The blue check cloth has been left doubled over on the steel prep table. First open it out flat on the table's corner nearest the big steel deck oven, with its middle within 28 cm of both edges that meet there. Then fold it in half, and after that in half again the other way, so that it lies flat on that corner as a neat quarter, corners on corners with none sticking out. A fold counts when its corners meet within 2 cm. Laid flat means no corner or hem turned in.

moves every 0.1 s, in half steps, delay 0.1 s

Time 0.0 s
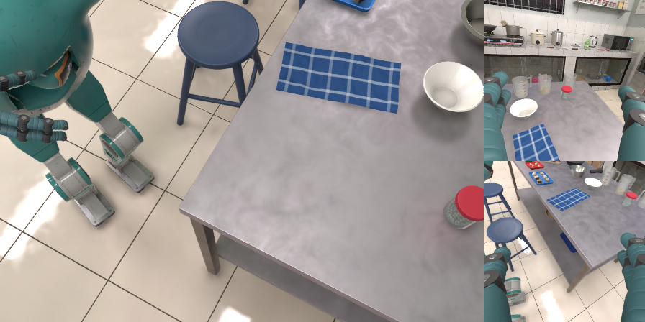C565 R415659346577550540554484417126t500425646i512574647m488574647e353688278 L529638422573507432432496427126t500575645i512426647m488426647e476697500

hold
R500506500e479496495 L500506500
R502522500e450492488 L502522498e505524493
R500538498500500502500e438498486 L502538498e507542489
R500548498e438508488 L502548500e505552491
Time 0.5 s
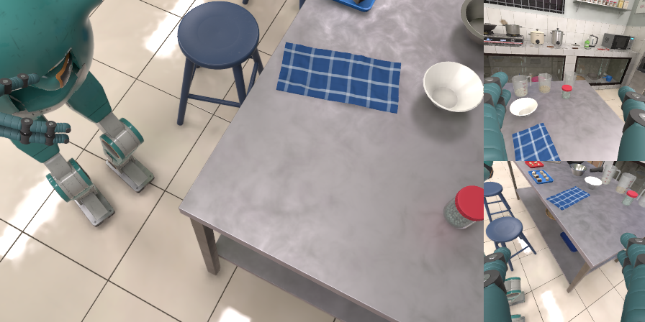C565 R415662346577550540554484417126t500425646i512574647m488574647e347687277 L529642422573508432432496427126t500575645i512426647m488426647e476699500

R500552500e443512493 L500552500500500500500e503554492
R500548500e461518495 L498546500e503550492
R502536498e489528495 L498536502e507542493
R502526498e507528495 L500526502e509532493
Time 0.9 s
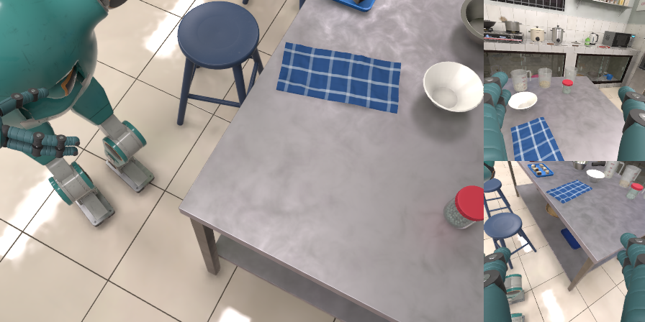C565 R415673345577550540554484417126t500425646i512574647m488574647e336690275 L529652422573508432432496427126t500575645i512426647m488426647e477711498

R502512500e506514497 L500510502e507514495
hold
L498498500
R500502500502500502500
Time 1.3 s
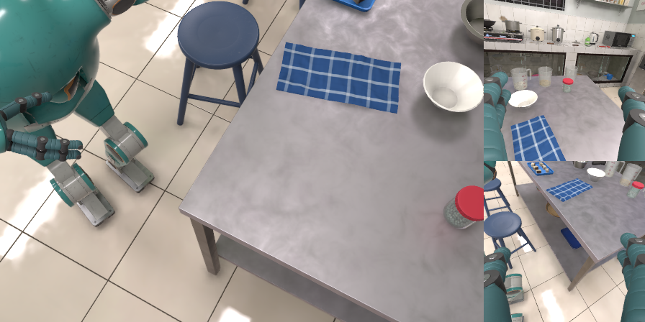C565 R415675345577550540554484417126t500425646i512574647m488574647e337693274 L529654423573507432432496427126t500575645i512426647m488426647e478715497

hold
E478500
hold
hold
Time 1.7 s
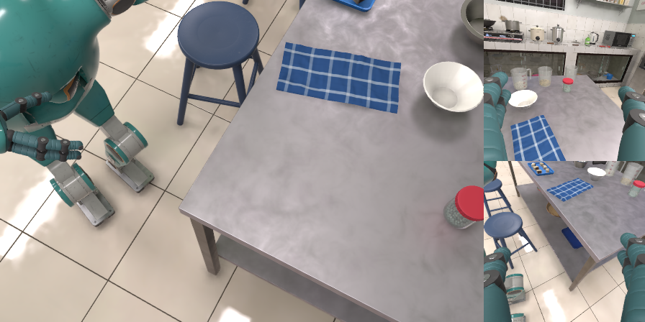C565 R415675345576550541554485417126t500425646i512574647m488574647e337693274 L529654422573508432432496427126t500575645i512426647m488426647e478715497

hold
hold
hold
R509504494498498500500t500505500i500495500m500495500 L502504500502502500500t500495500i500505500m500505500
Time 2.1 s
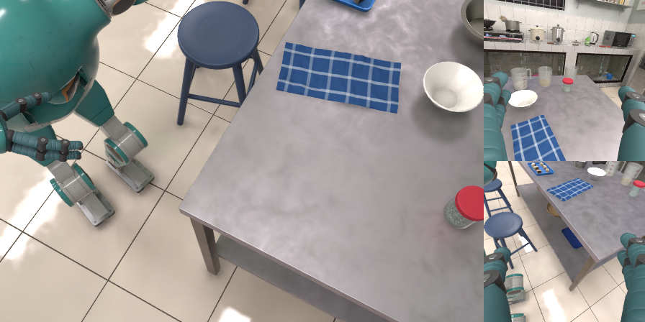C565 R415675345576550541554485417126t500425646i512574647m488574647e337693274 L529654422573508432432496427126t500575645i512426647m488426647e478715497

R520512486495496503500t500512500i500488500m500488500 L506512499504504501500t500488500i500512500m500512500
R540522476491494508500i500489500m500489500 L512522498511506504500t500488500i500512500m500512500
R556528466488490511500t500510499i500490499m500490499 L518530496516510507500t500490500i500511500m500511500
R569536457484488513500t500507500i500490500m500490500 L524540495520514508500t500493500i500510500m500510500
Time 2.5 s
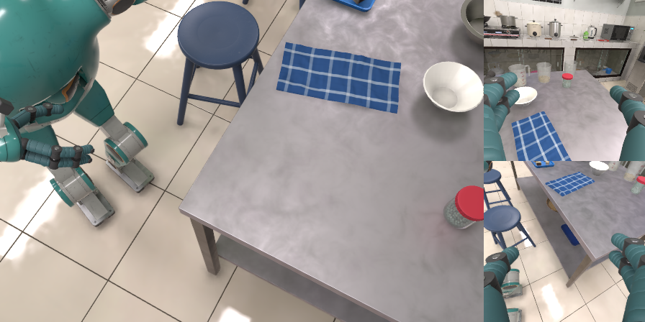C565 R422679341573555541558484420109t500436646i512562647m488562647e340694274 L531658422570513430430499429108t500563646i512438647m488438647e478715497

R578542452480488514500t500506500i500489500m500489500 L527548492524516509500t500495500i500504500m500504500
R580544451480488514500t500506500i500488500m500488500 L531552492527518511500t500495500i500504500m500504500
R580544451481488516500t500506500i500489500m500489500 L531552494527518511500t500502500
R582544451481488516500t500507500i500489500m500489500 L531554494529518511500t500492501i500511500m500511500
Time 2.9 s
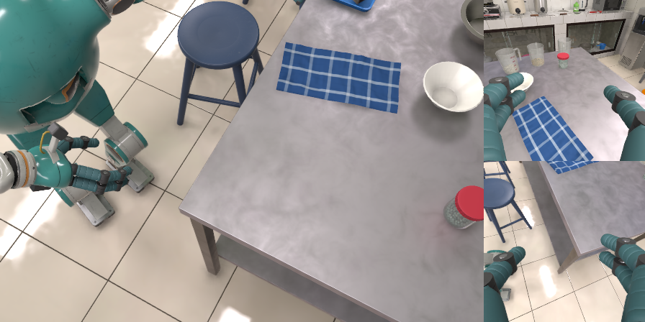C565 R438688331562568539567480429087t500444646i512549647m488549647e352696275 L536669420559531426421505439095t500557646i512445647m488445647e478712498

R582542451480488514500t500508500i500488500m500488500 L531554494528518509500t500498500i500502500m500502500
R582542451482488514500t500509500i500489500m500489500 L531554492526518509500t500494500i500504500m500504500
R582544451480490514500t500509500i500495500m500495500 L531554492527516511500t500501499i500496500m500496500
R582544451480490514500t500509500i500496500m500496500 L529554492529516511500
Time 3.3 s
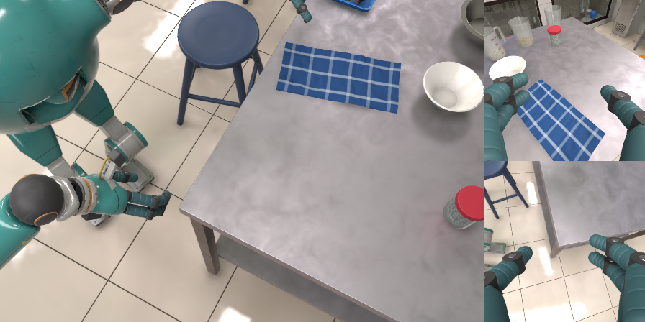C565 R456698320549580535576480439065t500454646i512536647m488536647e367695278 L543681419546551427413510452085t500553646i512450647m488450647e480707498

R582542451480488514500t500509500 L529552492529518511500
R578540453482488514500t500502499i500496499m500496499 L531552492527518511500
R575538456482490512500t500511498i500489498m500489498 L531552492526516509500
R558530466486492509500t500502500i500499500m500499500 L531554492526516509500
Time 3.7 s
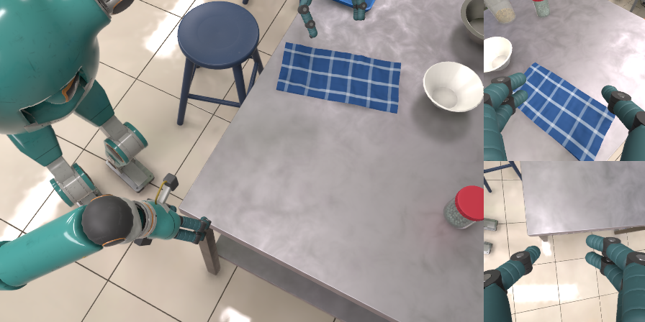C565 R473708309536589527584482449054t500462645i512533646m488533646e384691285 L549693417531569434406511467090t500554646i512447647m488447647e484698495

R538520478491496506500t500510498i500495499m500495499 L531554492527518511500
R522510485495498503500t500499501i500505501m500505501 L531552490529518510500
R514506491496498501500 L529552490528516509500
L527546491524514507500
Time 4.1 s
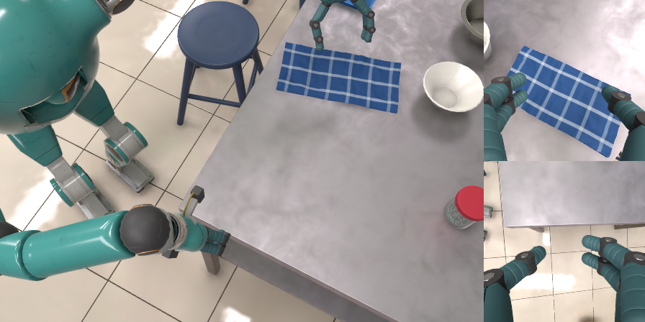C565 R480712304530592523587483453045t500468645i512530646m488530646e393688292 L556706415517583447402509483090t500554646i512447647m488447647e489686489

L524538495518512507500
L516524497511508504500
L508514498507504503500
L504508499504502501500
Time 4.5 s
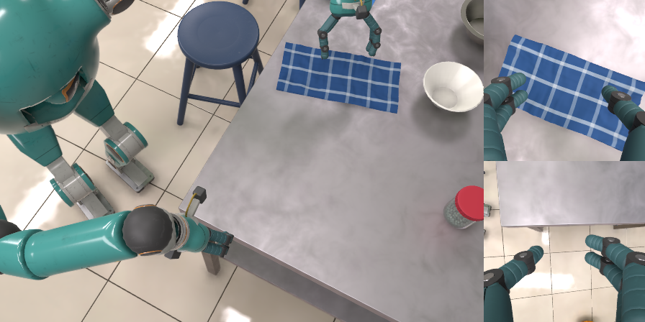C565 R481713304531592523587483453050t500466646i512533647m488533647e394687293 L559713414509590456401506491090t500554646i512447647m488447647e492671480

L504506499504502499500
hold
hold
hold
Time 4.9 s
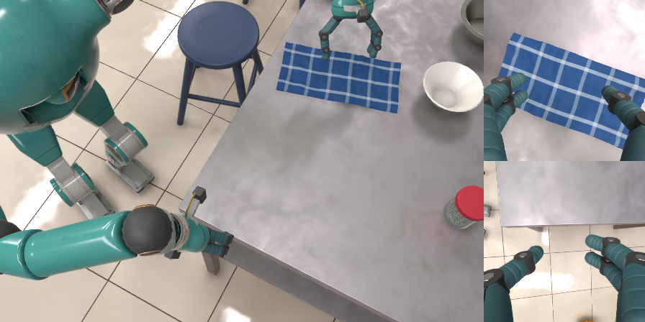C565 R481713304531592523587483453050t500466646i512533647m488533647e394687293 L560714414508590458400506493090t500554646i512447647m488447647e492667478

L500502502
L501506506
L500512512500498502500
L500520518e500534518
L498530519500498500500e503554524
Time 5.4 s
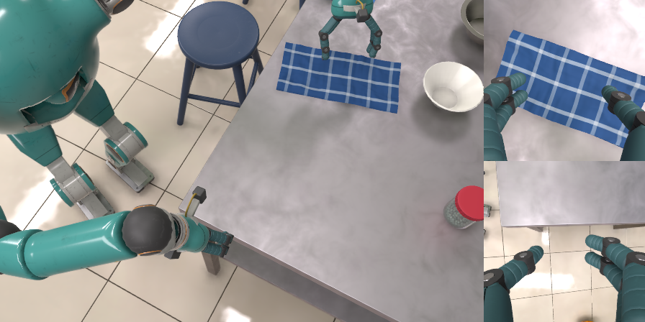C565 R481713304531592523587483453050t500466646i512533647m488533647e394687293 L560715416508591458400505492090t500554646i512447647m488447647e492669479

L496538509e508560517
L496540499e510564508
L495538487e510558500
L494532483500502500500e511546494
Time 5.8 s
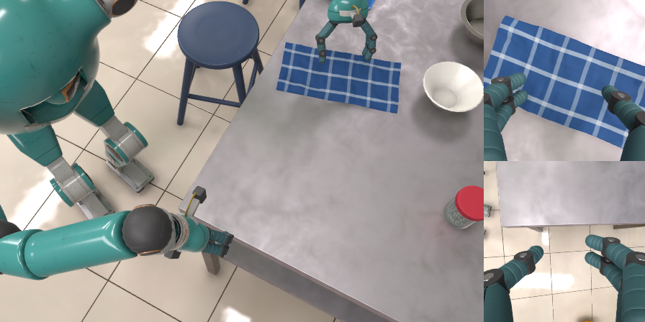C565 R481712304531592523587483453050t500466646i512533647m488533647e394687293 L559723418508590458401505491090t500554646i512447647m488447647e493681482

L495522485e509536494
L498510488e505518497
Le503510495
hold
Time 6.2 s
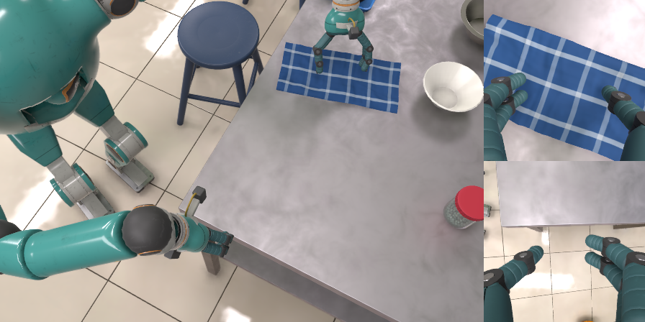C565 R481713304531592523587483453050t500466646i512533647m488533647e394688292 L559728414508590458400505492090t500554646i512447647m488447647e494690481

hold
L500500500
L500504500
L500510500
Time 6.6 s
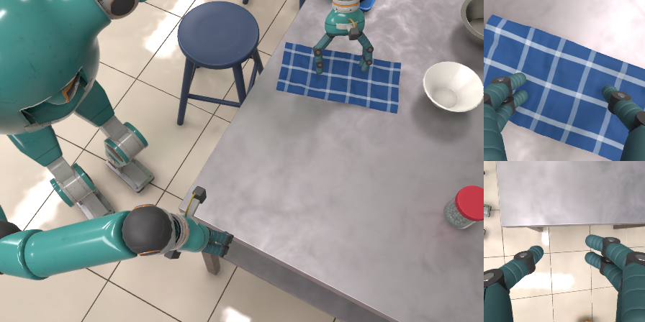C565 R481713304531592523587483453050t500466646i512533647m488533647e394688292 L559728414508590458400505492090t500554646i512447647m488447647e494690481

L500512500
L500512500
L500512502
L500512502
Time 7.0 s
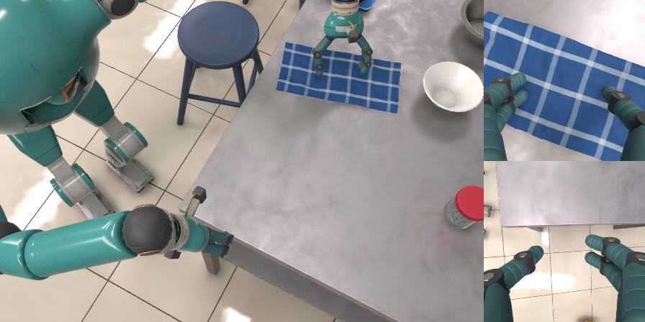C565 R481713304531592523587483453050t500466646i512533647m488533647e394688292 L559730414508590458400505492090t500554646i512447647m488447647e494691482

L500510500
L500510500
L500512500
L500512500
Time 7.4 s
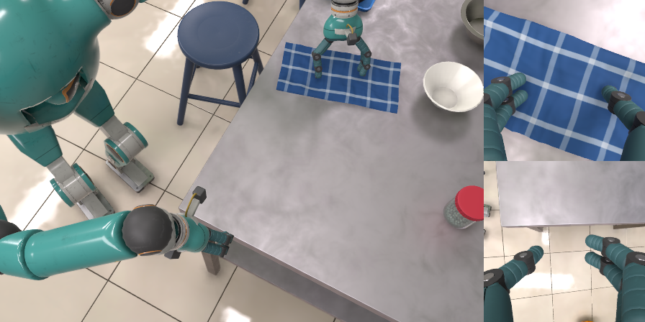C565 R481713304531592523587483453050t500466646i512533647m488533647e394688292 L559733414508590458400505492090t500554646i512447647m488447647e494692482

L500512500
L500512500
L500512500
L500500500
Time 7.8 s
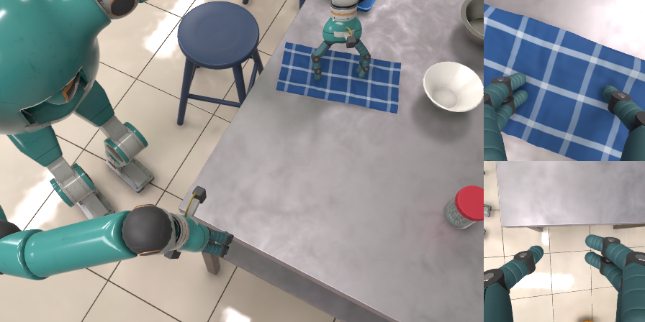C565 R481712304531592523587483453050t500466646i512533647m488533647e394688292 L559735414508590458400505492090t500554645i512447647m488447647e494693482

hold
hold
hold
hold
hold
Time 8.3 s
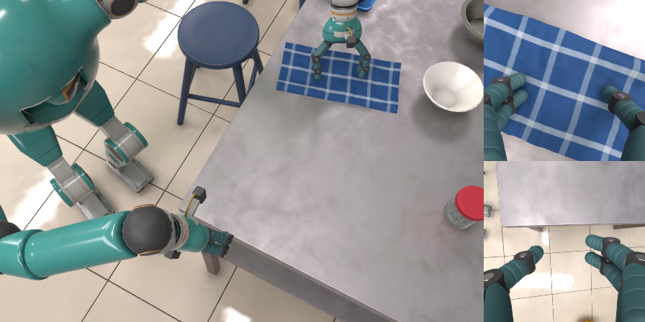C565 R481713304531592523587483453050t500466646i512533647m488533647e394688292 L559735414508590458400505492090t500554646i512447647m488447647e494693482

L494502491500496500500
L488506480500492500500
L487506476500490500500
L487508474500488500500
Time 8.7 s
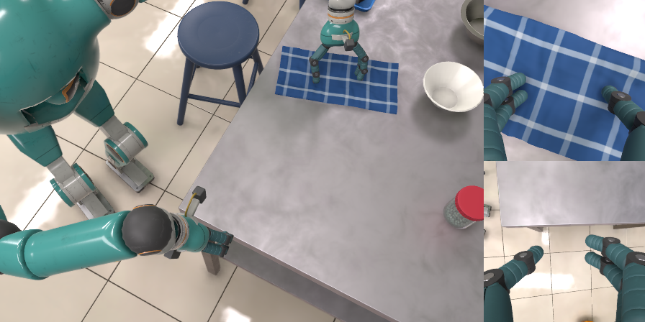C565 R481712304531592523587483453050t500466646i512533647m488533647e394688292 L557735411510590458401505488090t500554646i512447647m488447647e494693482

L481508465500482500500
L474508454500474500500m500501500
L468508445500468500500
L463508440500466500500
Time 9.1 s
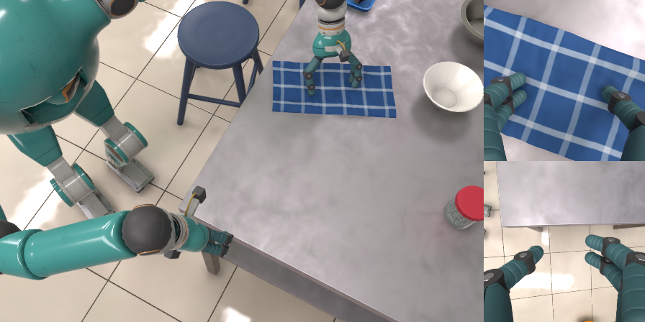C565 R481712304531592523587483453050t500466646i512533647m488533647e394688292 L553735404516590460404505473090t500554645i512447647m488446647e494691482

L461508439500466500500m500502500
L459508439500466500500
L455508440500466500500
L454508442500466500500
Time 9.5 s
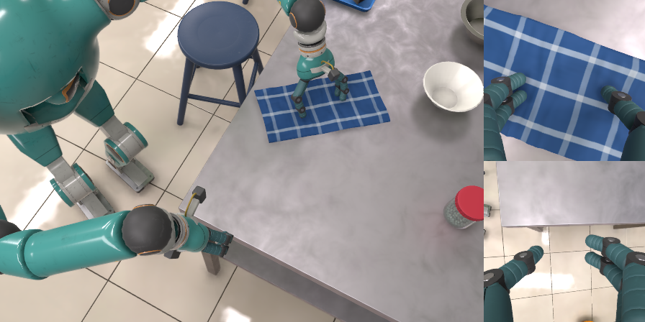C565 R481713304531592523587483453050t500466646i512533647m488533647e394688293 L544735391525591466413505450090t500553645i512447647m488446647e496687478

L450508443502466500500m500503500
L448508445502466500500
L446510446500466500500t500502500
L445510448500466500500m500501500
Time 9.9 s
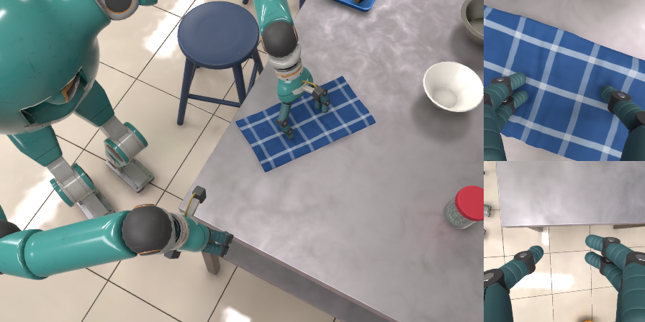C565 R481713304531592523587483453050t500466646i512533647m488533647e394688293 L534735379533590473429505430089t500553645i512447647m488447646e501694469

L441510449502466502500
L441510449502468502500t500503500
L443510448502468500500
L445510448502468500500e508516411
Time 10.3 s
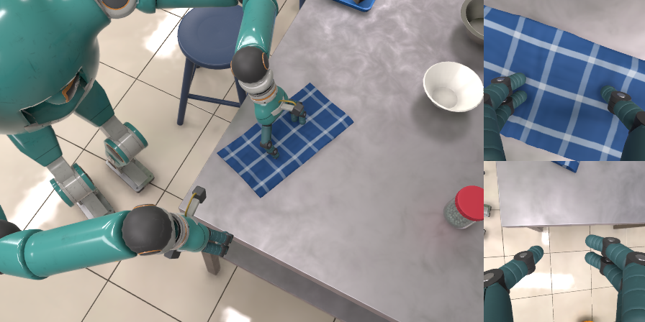C565 R481713304531592523587483453050t500466646i512533647m488533647e394688293 L522735369539590482448505414089t500553645i512447647m488446646e505702453

L448510443502466502500m500503501e508492409
L451508441502466502500t500504500e504484407
L458510443502470500500e499480413
L467510449500472500500e495478425
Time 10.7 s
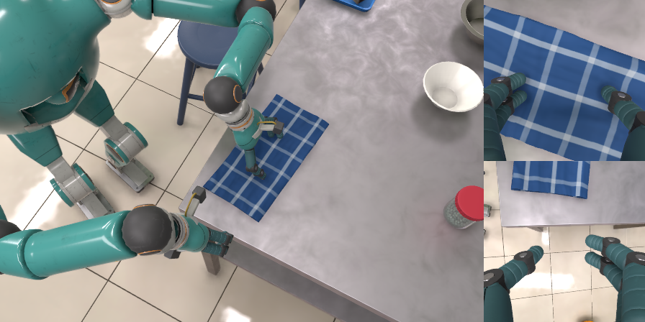C565 R481712304531592523587483453050t500466646i512533647m488533647e394688292 L511735357542590492471505404090t500554646i512447647m488446646e506702434

L476510462500480502500e495482444
L485508475502488502500m500505501e494492462
L493508487e496498480
L497510496500498500500m500505501e499498496
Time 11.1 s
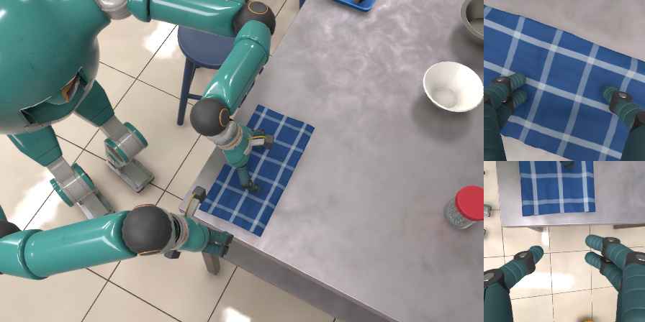C565 R481712304531592523587483453050t500466646i512533647m488533647e394688293 L507734350543590498484505401091t500555646i512447647m488446647e505698421

hold
Lt500499500m500503500
Lt500494500i500503500m500504500
R501504506498500502500 L500506500t500487500i500508500m500509500
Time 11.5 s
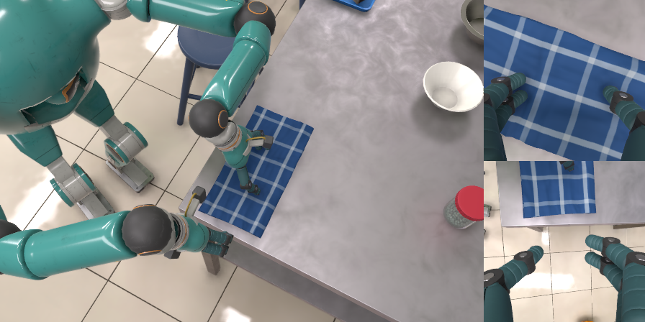C565 R481713304531592523587483453050t500466646i512533647m488533647e394688292 L507735350543590498484505401092t500556645i512447647m488446647e505697421

R502512522495500507500 L501496504t500476499i500516500m500517500
R504520542490500512500 L502484512t500467496i500524498m500526499e504476511
R507530564485500517500 L502470518t500472495i500522498m500523498e506458519
R506532570484498520500 L498466523502508502500t500473492i500525495m500526495e505448525
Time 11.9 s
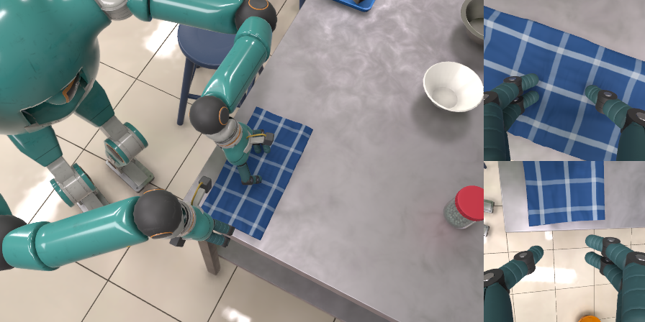C565 R481717313522596516588487454050t500466646i512533647m488533647e399687297 L507731352543590498484505401037t500524643i512470646m488469646e506692423

R503526553487498515500 L499474527507532505500t500510503i500497501m500498501e505440544
R501514524493500507500 L500488520507534507500i500491502e504460542
L500496508e502486518
hold
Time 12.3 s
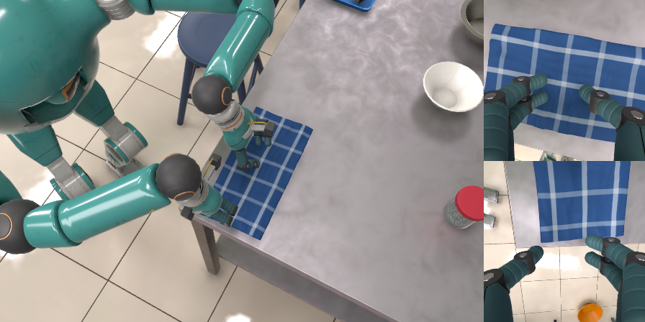C565 R482721320515598510589491456050t500466646i512533647m488533647e403687301 L507728356539592494467508406042t500530645i512470646m488470646e507684429

hold
R500502502500500500500 L499502504502508502500
R501504504498500502500 L500502510505518503500
R500506510 L502500518507532505500
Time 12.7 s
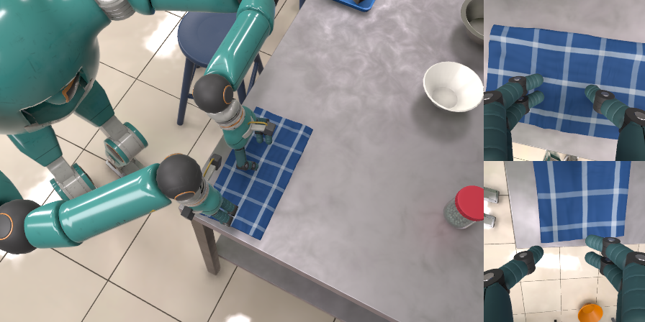C565 R482721320515598510589491456050t500466646i512533647m488533647e403687301 L507728356538592494463509408049t500534646i512467647m488468647e507684430

R501506514496500503500 L501500526509544506500
R501508516495500505500 L500498531512556508500
R504508518495500505500 L501498535514562509500
R502510520495500505500 L501500536516566509500
